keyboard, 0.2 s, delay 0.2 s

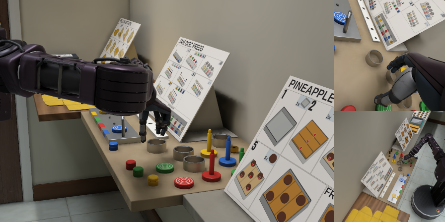R -33 384 1136, 0 100 0, 57 0 82, 60, tips 13 3 105, 20 76 106, 5 76 106, -8 34 56, -18 33 50. Base. Camera 463, 0 27 96, 100 -1 0

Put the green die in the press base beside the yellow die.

> d7 f11 s12 q1 x1
